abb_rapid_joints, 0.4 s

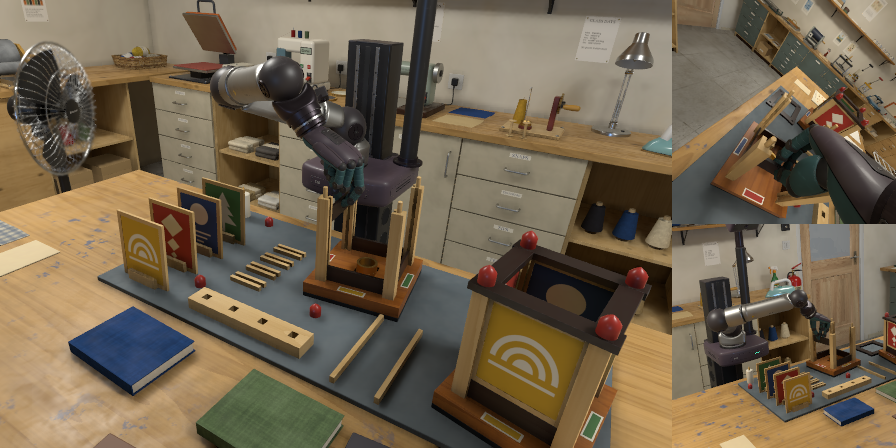R joints 30 70 100 84 -46 71 -40, 504 240 169, -1 3 -100, -9 100 3, 0, tips 15 40 124, 25 53 126, 7 54 125, -10 43 55, -22 42 51. Torso joints 614. Base. Camera 1188 607 493, -79 -44 -44, -50 86 5
MoveAbsJ [30.5,69.6,100.2,83.5,-45.8,71.3,-39.6], vmax, fine, tool0;
g_MoveTo 0.0;
Set_thumb [15.2,40.4,123.9];
Set_index [24.6,53.5,125.7];
Set_middle [6.7,54.2,124.6];
Set_ring [-10.4,43.2,55.5];
Set_little [-22.1,42.1,50.6];
Set_torso [614.1];
Set_base [0.0,0.0,0.0];

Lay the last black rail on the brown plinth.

MoveAbsJ [31.8,75.9,94.0,89.8,-50.9,63.3,-41.2], vmax, fine, tool0;
Set_thumb [23.9,87.5,90.8];
Set_index [16.4,26.7,110.5];
Set_middle [3.7,30.3,108.6];
Set_ring [-10.6,43.5,55.2];
Set_little [-21.7,42.1,50.5];
Set_base [-0.2,0.2,0.0];
